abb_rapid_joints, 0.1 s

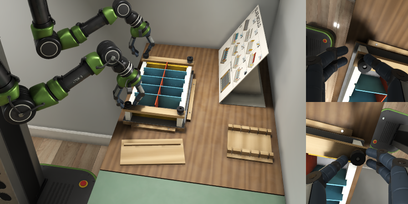R joints -36 6 108 -10 -79 -164, 458 40 958, -7 -2 -100, -94 -33 7, 33, tips 0 -25 146, 12 25 147, -12 24 147. L joints 31 -6 120 14 -73 162, 441 404 958, 5 1 -100, 98 20 5, 29, tips 0 21 144, 12 -24 146, -12 -25 146. Torso joints 711. Base. Camera 730 -964 1833, -13 75 -64, 99 17 0
T_ROB_R: MoveAbsJ [-36.5,5.8,107.9,-10.0,-79.0,-163.8], vmax, fine, tool0;
T_ROB_R: g_MoveTo 32.9;
T_ROB_R: Set_thumb [0.0,-25.4,145.9];
T_ROB_R: Set_index [11.5,24.7,147.0];
T_ROB_R: Set_middle [-11.5,24.4,146.8];
T_ROB_L: MoveAbsJ [30.7,-6.4,120.1,13.6,-72.9,161.5], vmax, fine, tool0;
T_ROB_L: g_MoveTo 28.6;
T_ROB_L: Set_thumb [0.0,21.1,144.5];
T_ROB_L: Set_index [11.5,-24.3,146.3];
T_ROB_L: Set_middle [-11.5,-24.8,146.4];
Set_torso [710.9];
Set_base [0.0,0.0,0.0];

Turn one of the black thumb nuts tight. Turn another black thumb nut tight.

T_ROB_R: MoveAbsJ [-36.4,5.7,108.1,-10.0,-79.0,-163.8], vmax, fine, tool0;
T_ROB_R: g_MoveTo 33.4;
T_ROB_R: Set_index [11.5,24.8,146.9];
T_ROB_R: Set_middle [-11.5,24.5,146.8];
T_ROB_L: MoveAbsJ [27.2,-5.1,118.8,11.4,-72.2,164.8], vmax, fine, tool0;
T_ROB_L: g_MoveTo 34.3;
T_ROB_L: Set_thumb [0.0,26.3,146.0];
T_ROB_L: Set_index [11.5,-24.4,146.2];
T_ROB_L: Set_middle [-11.5,-24.2,146.3];
Set_base [-0.1,-0.2,0.0];
